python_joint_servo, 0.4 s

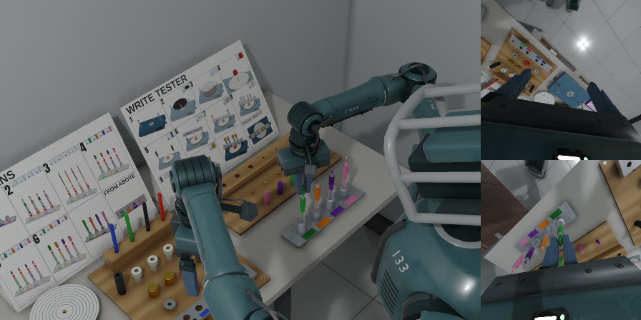R joints 83 76 -80 123 -90 93 -77, 362 -318 1001, 0 0 -100, 83 56 0, 10. L joints 126 27 -102 87 -58 97 -122, 453 110 1203, 0 0 -100, 0 100 0, 110. Torso joints 424. Base. Camera 144 819 2134, 23 -71 -67, -96 -27 -4
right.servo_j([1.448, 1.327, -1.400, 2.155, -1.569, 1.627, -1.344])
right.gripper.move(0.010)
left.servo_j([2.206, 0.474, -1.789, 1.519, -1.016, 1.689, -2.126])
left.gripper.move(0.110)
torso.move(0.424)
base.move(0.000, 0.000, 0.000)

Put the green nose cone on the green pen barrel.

right.servo_j([1.435, 1.329, -1.406, 2.156, -1.582, 1.612, -1.345])
right.gripper.move(0.007)
